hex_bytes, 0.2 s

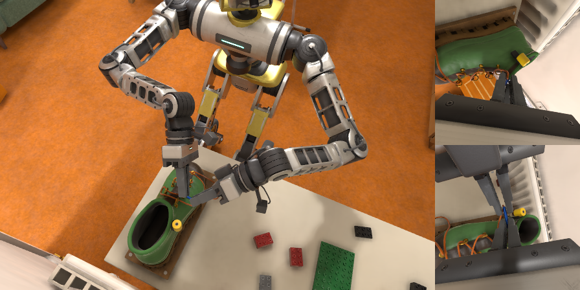R -61 666 273, 7 65 -76, -29 -72 -63, 5. L -29 671 253, -83 52 -21, -29 -72 -63, 10. Base. Camera 862, 3 85 52, 100 -3 0

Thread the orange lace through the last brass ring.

800800800800800800FFF800800800800800800FFF800800800
